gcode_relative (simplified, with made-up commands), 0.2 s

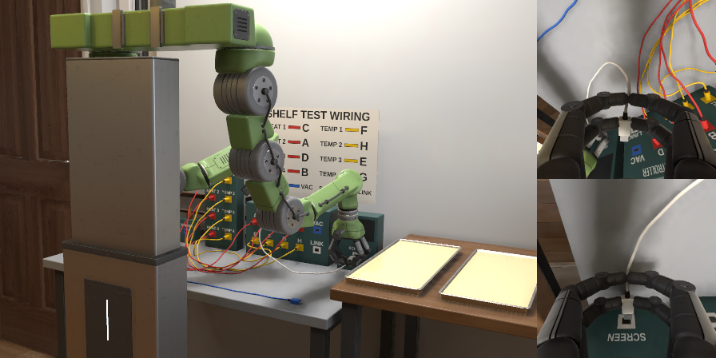R 539 -293 837, 12 0 -99, 1 100 0, 0, tips 19 -6 130, 18 8 131, -18 15 129, -18 -13 130. L 435 -86 953, 10 -7 -99, 57 82 0, 0, tips 18 9 130, 18 -5 131, -18 -16 129, -18 12 130. Base. Camera -1118 -918 1351, 87 47 -14, 48 -88 1

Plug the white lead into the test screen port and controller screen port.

T1 G91 G1 X7.5 Y-1.4 Z0.3
